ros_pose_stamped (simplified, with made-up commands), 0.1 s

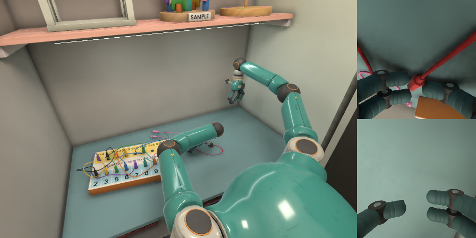R 601 -455 174, -1 1 -100, 13 -99 -1, 23, tips 0 -21 129, 12 19 131, -12 19 131. L 599 -102 7, 63 28 -73, -59 79 -20, 12, tips 0 15 129, 12 -16 130, -12 -13 131. Base. Camera -77 373 716, 72 -44 -54, -55 -84 -4
right_pose: {position: {x: 0.6012, y: -0.4553, z: 0.1737}, orientation: {x: -0.998, y: -0.067, z: 0.003, w: 0.003}}
right_gripper: {position: 0.0227}
right_thumb: {thumb_x: 0.0000, thumb_y: -0.0206, thumb_z: 0.1294}
right_index: {index_x: 0.0115, index_y: 0.0193, index_z: 0.1307}
right_middle: {middle_x: -0.0115, middle_y: 0.0192, middle_z: 0.1310}
left_pose: {position: {x: 0.5990, y: -0.1024, z: 0.0074}, orientation: {x: -0.327, y: 0.871, z: 0.022, w: 0.367}}
left_gripper: {position: 0.0122}
left_thumb: {thumb_x: 0.0000, thumb_y: 0.0149, thumb_z: 0.1291}
left_index: {index_x: 0.0115, index_y: -0.0159, index_z: 0.1301}
left_middle: {middle_x: -0.0115, middle_y: -0.0130, middle_z: 0.1306}
base: {forward: 0.0000, left: 0.0000, turn_left: 0.000}

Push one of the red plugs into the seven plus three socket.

right_pose: {position: {x: 0.6013, y: -0.4553, z: 0.1737}, orientation: {x: -0.998, y: -0.067, z: 0.003, w: 0.003}}
right_gripper: {position: 0.0226}
right_thumb: {thumb_x: 0.0000, thumb_y: -0.0212, thumb_z: 0.1289}
right_index: {index_x: 0.0115, index_y: 0.0189, index_z: 0.1308}
left_pose: {position: {x: 0.5987, y: -0.1019, z: 0.0061}, orientation: {x: -0.325, y: 0.871, z: 0.024, w: 0.367}}
left_gripper: {position: 0.0059}
left_thumb: {thumb_x: 0.0000, thumb_y: 0.0119, thumb_z: 0.1291}
left_index: {index_x: 0.0115, index_y: -0.0114, index_z: 0.1301}
left_middle: {middle_x: -0.0115, middle_y: -0.0107, middle_z: 0.1306}
